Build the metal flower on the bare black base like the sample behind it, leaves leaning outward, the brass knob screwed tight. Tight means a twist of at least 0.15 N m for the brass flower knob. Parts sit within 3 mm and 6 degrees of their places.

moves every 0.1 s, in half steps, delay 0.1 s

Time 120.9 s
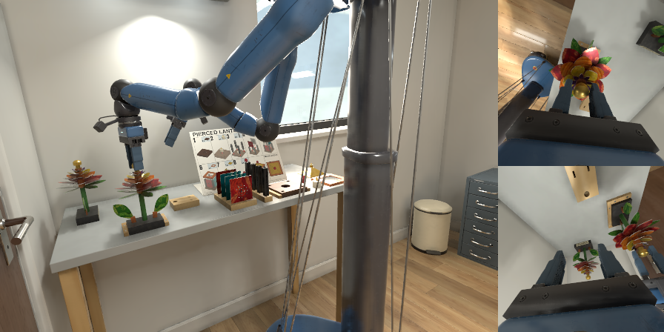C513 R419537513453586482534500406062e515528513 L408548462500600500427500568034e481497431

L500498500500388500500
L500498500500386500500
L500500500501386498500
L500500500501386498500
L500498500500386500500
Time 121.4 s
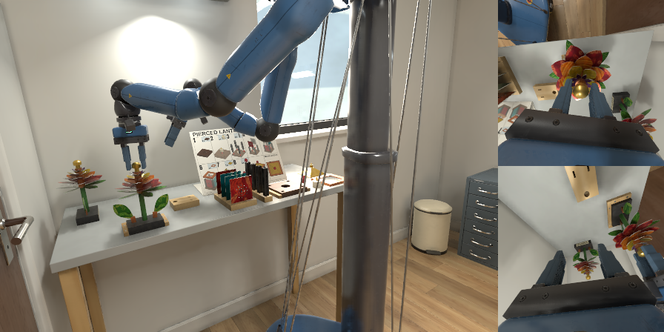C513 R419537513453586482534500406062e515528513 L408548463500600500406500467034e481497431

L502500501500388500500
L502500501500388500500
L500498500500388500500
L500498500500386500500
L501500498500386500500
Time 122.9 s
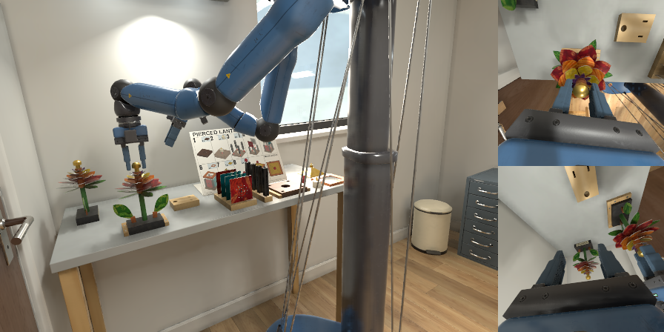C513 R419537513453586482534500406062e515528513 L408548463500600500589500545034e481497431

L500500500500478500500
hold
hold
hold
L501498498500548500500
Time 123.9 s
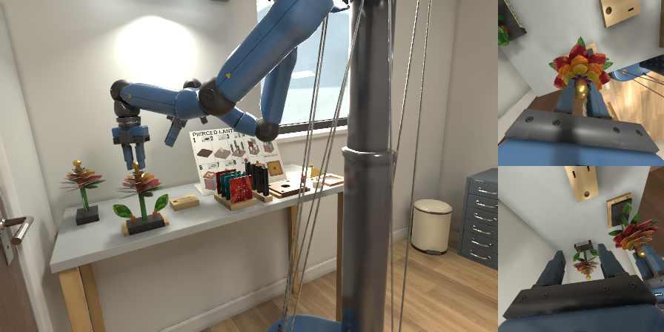C513 R419537513453586482534500406062e515528513 L408548463500600500599500485026e481497431

L501498498500612500500
L500498500500614500500
L500498500500614500500
L500498500500614500500
L501498498500614500500
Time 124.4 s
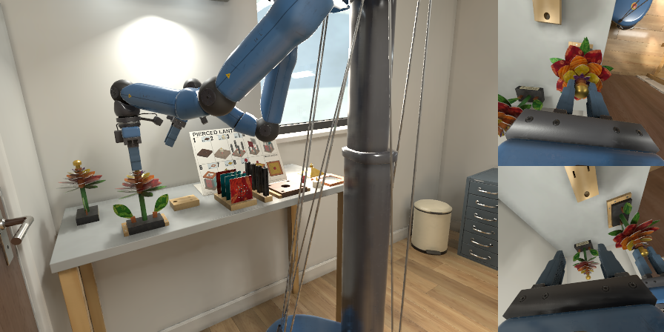C513 R419537513453586482534500406062e515528513 L408548463500600500532500405026e481497431

L501498498500614500500
L501498498500612500500
L500498500500612500500
L500498500500614500500
L500498500500614500500
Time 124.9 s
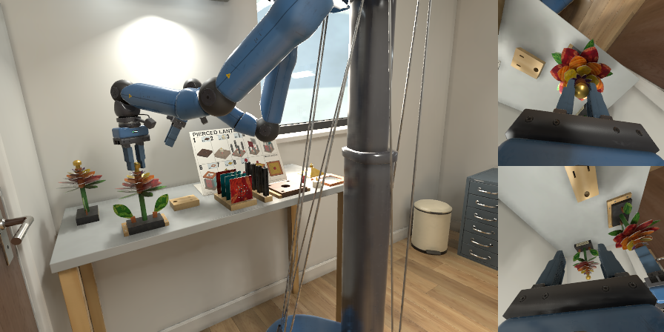C513 R419537513453586482534500406062e515528513 L408548463500600500431500428026e481497431

L501498498500612500500
L501498498500614500500
L501498498500614500500
L501498498500612500500
L500498500501614498500
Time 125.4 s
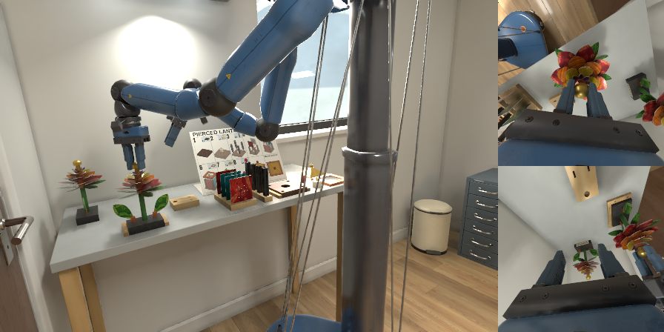C513 R419537513453586482534500406062e515528513 L408548463500600500404500528026e481497431

L500498500501614498500
L501498498500614500500
L501498498500614500500
L501498498500614500500
L501498498500606500510
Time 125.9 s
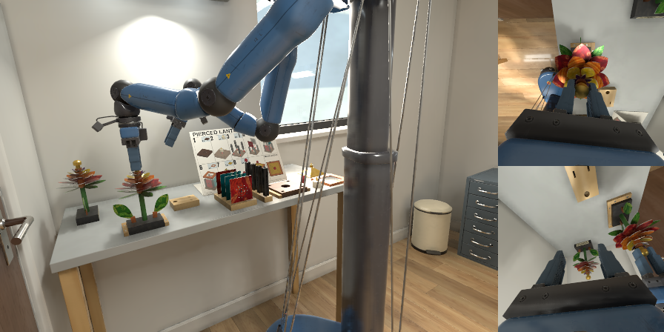C513 R419537513453586482534500406062e515528513 L408548463500600500480500598026e481497431

L500498500500564500508
L500498500500522500500
hold
hold
hold
hold
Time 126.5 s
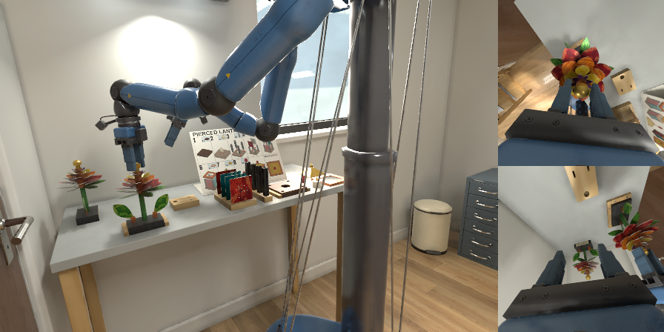C513 R419537513453586482534500406062e515528513 L408548462500600500520500598036e481497431

hold
L503500499
hold
hold
hold
L500500500500450500500
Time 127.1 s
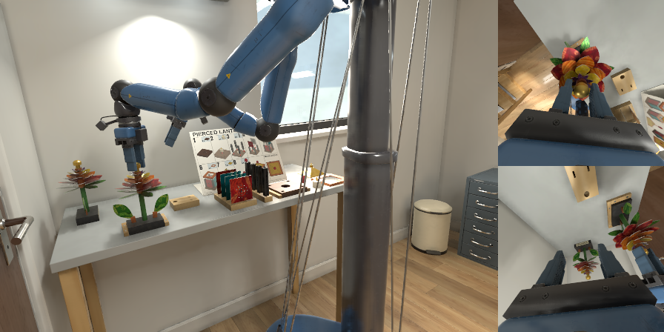C513 R419537513453586482534500406062e515528513 L408548462500600500520500598034e481497431

L500500500500400500500
L500498500500386500500
L500498500500384500500
L500498500500384500500
L500500500500384500500
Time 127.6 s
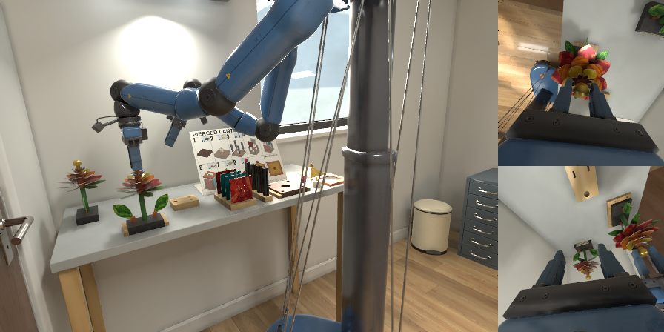C513 R419537513453586482534500406062e515528513 L408548462500600500442500581034e481497431

L500500500500384500500
L502500501500384500500
L502498501500384500500
L500498500500384500500
L500500500500384500500
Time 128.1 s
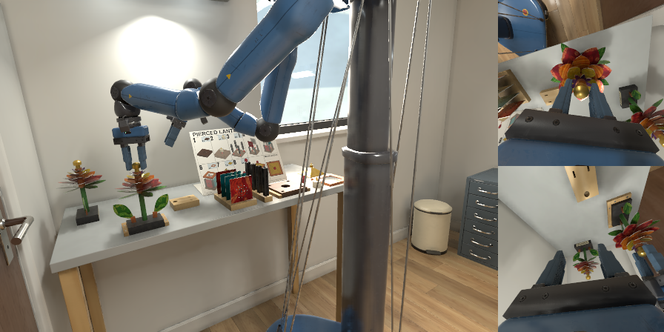C513 R419537513453586482534500406062e515528513 L408548463500600500401500483034e481497431

L500500500500384500500
L500500500501384498500
L500498500501384498500
L501498498500384500500
L503500499500384500500
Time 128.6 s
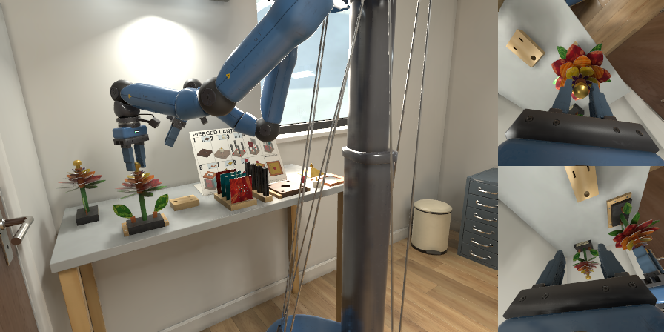C513 R419537513453586482534500406062e515528513 L408548463500600500472500404034e481497431

L502500501500382500500
L500498500500382500500
L500498500500384500500
L500500500500384500500
L500500500500384500500
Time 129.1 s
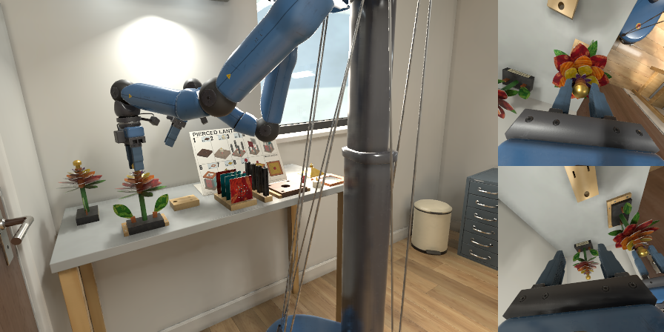C513 R419537513453586482534500406062e515528513 L408548462500600500574500433034e481497431

L500500500500384500500
L500498500500384500500
L500498500500384500500
L502500501500384500500
L502500501500392500466
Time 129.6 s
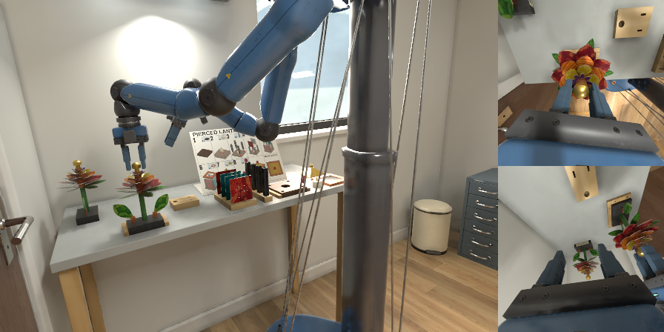C513 R419537513453586482534500406062e515528513 L408548462500600500593500538034e481497431

L500500500500432500500
hold
hold
hold
hold
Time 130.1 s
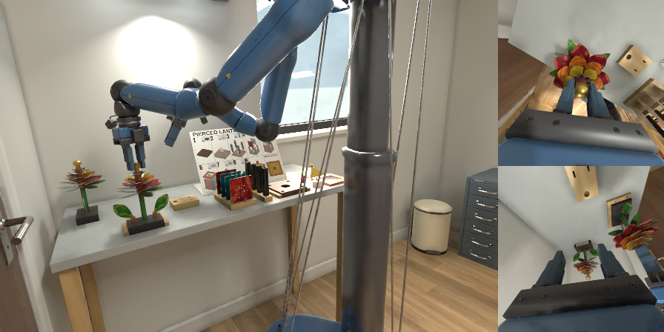C513 R419537513453586482534500406062e515528513 L408548463500600500561500579026e481497431

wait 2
L501500498500548500500
L501500498500596500500
L500500500500612500500
L500500500500612500500
L500500500500614500500
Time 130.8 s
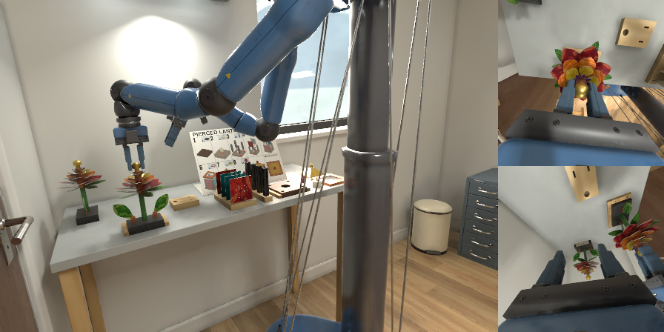C513 R419537513453586482534500406062e515528513 L408548463500600500595500532026e481497431

L501500498500614500500
L501500498500614500500
L501500498500614500500
L500500500500612500500
L500500500500612500500
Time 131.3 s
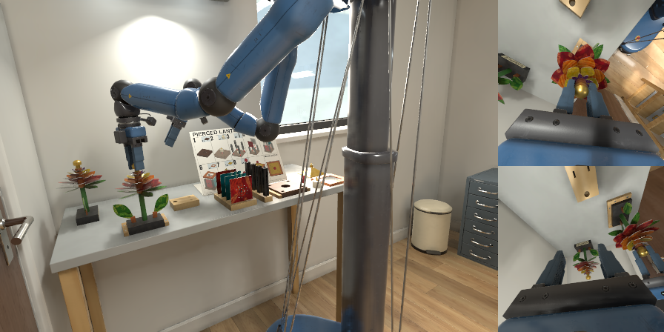C513 R419537513453586482534500406062e515528513 L408548463500600500572500431026e481497431

L500500500500614500500
L501500498500614500500
L501500498500614500500
L501500498500612500500
L500500500500612500500
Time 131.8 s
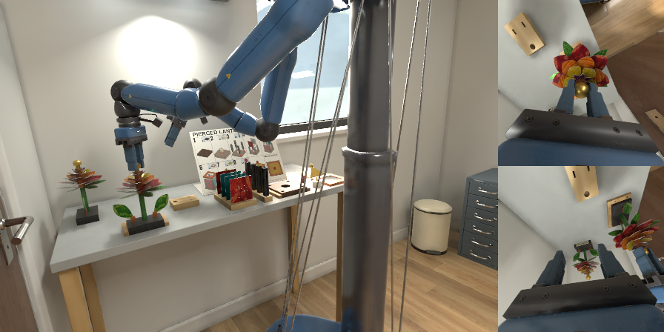C513 R419537513453586482534500406062e515528513 L408548463500600500472500404026e481497431

L500500500500614500500
L500500500500614500500
L501500498500614500500
L501500498500614500500
L501500498500614500500
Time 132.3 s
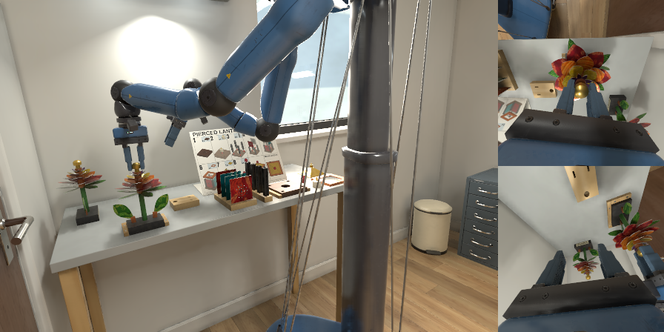C513 R419537513453586482534500406062e515528513 L408548463500600500402500480026e481497431

L501500498500612500500
L500500500500612500500
L500500500500614500500
L500500500500614500500
L501500498500614500500
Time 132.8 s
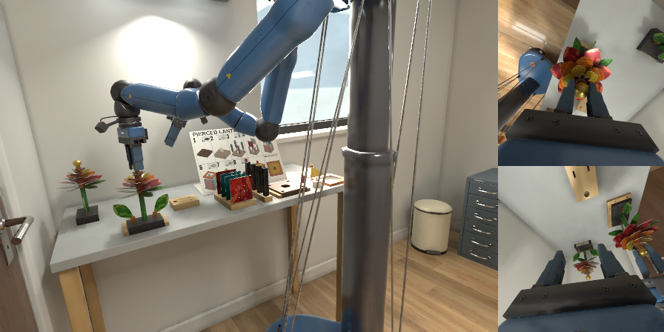C513 R419537513453586482534500406062e515528513 L408548463500600500437500578026e481497431

L501500498500608500500
L503500499500568500500
hold
hold
hold
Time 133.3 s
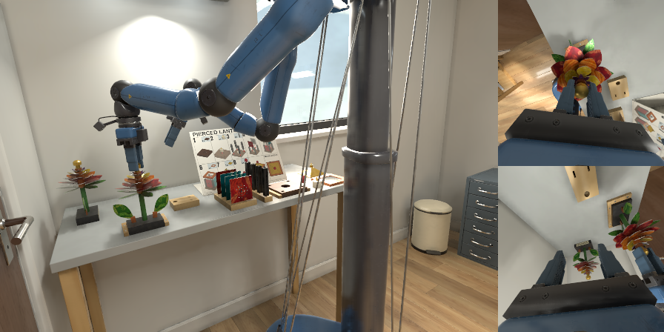C513 R419537513453586482534500406062e515528513 L408548463500600500504500600026e481497431

L503500499500502500516
hold
hold
hold
L500498500
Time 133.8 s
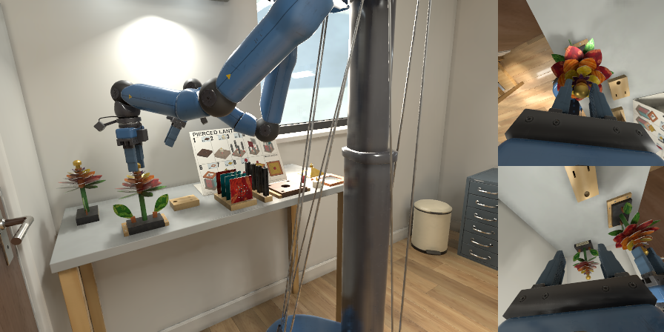C513 R419537513453586482534500406062e515528513 L408549462500600500505500600040e481497431

hold
hold
hold
hold
L500480500
L503460499
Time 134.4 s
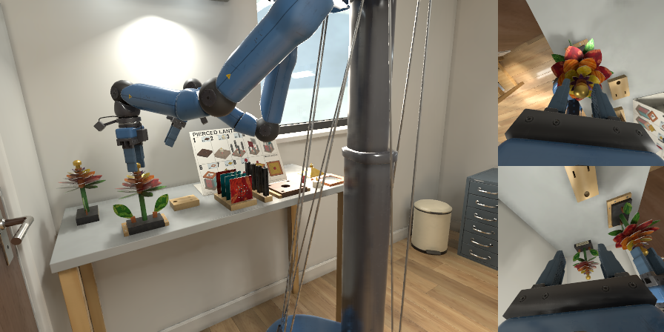C513 R419537513453586482534500406062e515528513 L408548462500600500505500600042e481497431

L514452496503498505500
L527454490505498510500
L537462485507500517500
L542468482508500520500
L535478484506500515500
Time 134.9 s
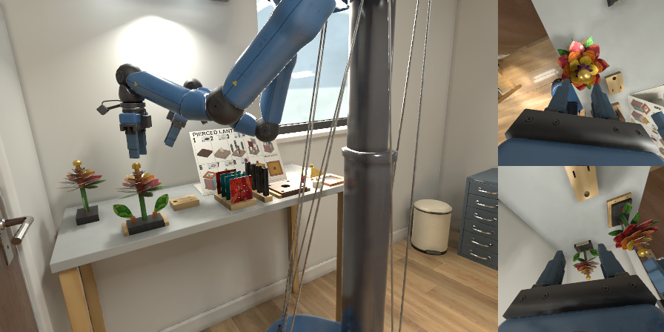C513 R419537513453586482534500406062e515528513 L413537461492600504504497600042e487504428

L520488490502500507500
L510496495501500503500
L503498499
hold
hold
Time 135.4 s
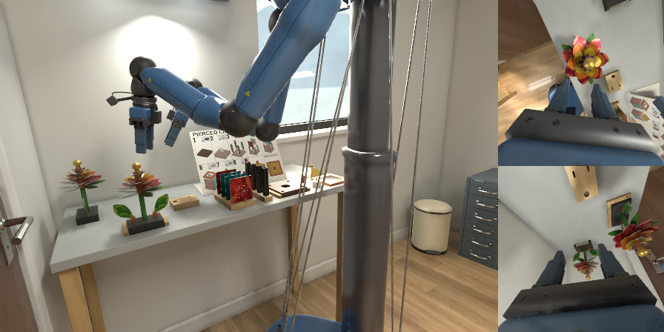C513 R419537513453586482534500406062e515528513 L418533458484598507505494600042e494510426

L503498499
hold
hold
hold
hold
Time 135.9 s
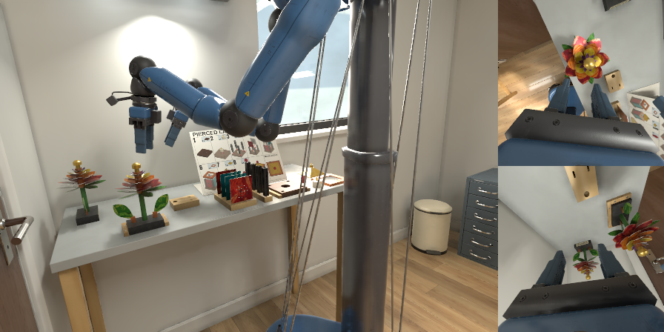C513 R419537513453586482534500406062e515528513 L418533458484598507505494600042e494510426

hold
hold
hold
hold
hold
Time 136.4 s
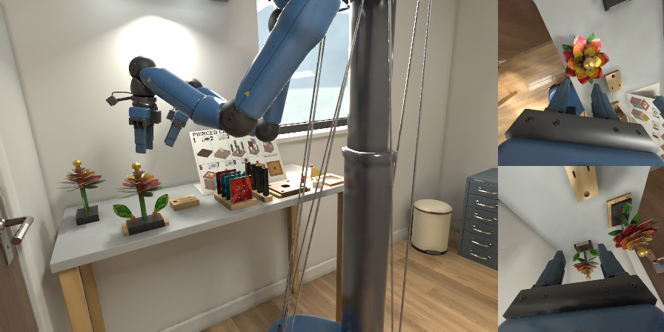C513 R419537513453586482534500406062e515528513 L418533458484599507505494600042e494510426

hold
hold
hold
hold
hold
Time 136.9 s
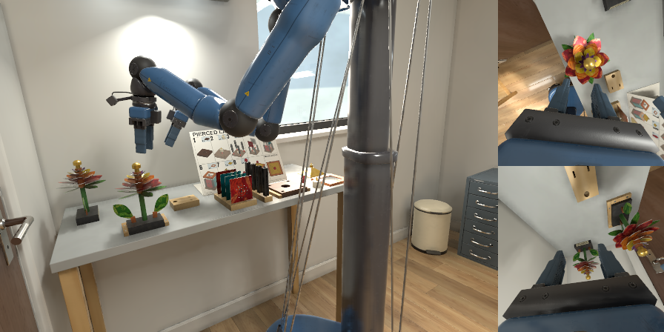C513 R419537513453586482534500406062e515528513 L418533458484599507505494600042e494510426

done
